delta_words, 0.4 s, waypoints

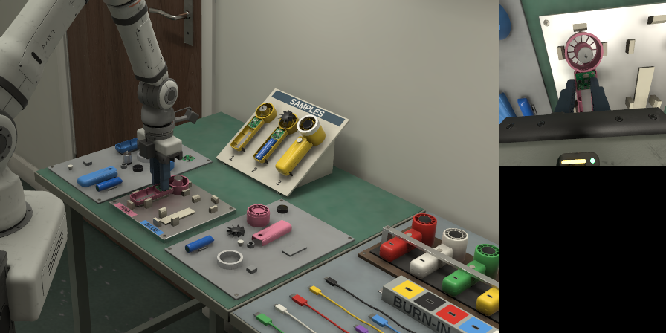R -182 901 1684, 0 100 0, 66 0 -75, 22. Base. Camera 942, 1 45 89, 100 -2 0

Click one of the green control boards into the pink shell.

R right 2 down 2 near 2 tipaway 0 close 21 B500500500
